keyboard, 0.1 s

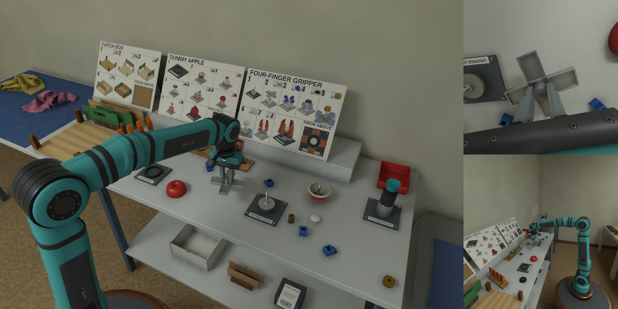R -41 798 888, 0 100 0, -93 0 36, 21. Base. Camera 891, -2 61 79, 100 3 0

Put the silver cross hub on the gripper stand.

> d22 r11 s11 e2 x21
